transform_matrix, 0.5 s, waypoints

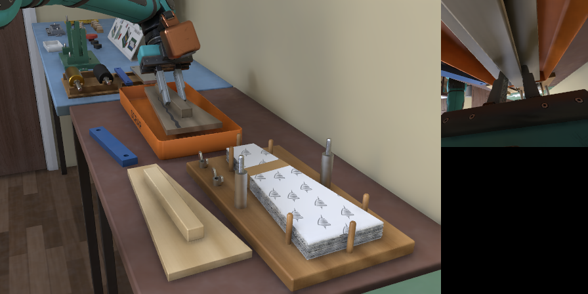R 589 591 62, 6 -64 -76, 100 9 0, 25. Camera 389 -408 389, 27 88 -40, 96 -29 0
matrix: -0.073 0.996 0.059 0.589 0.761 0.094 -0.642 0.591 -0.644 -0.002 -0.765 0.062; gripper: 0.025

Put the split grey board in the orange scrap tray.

matrix: -0.072 0.996 0.059 0.589 0.762 0.093 -0.641 0.590 -0.644 -0.001 -0.765 0.033; gripper: 0.000
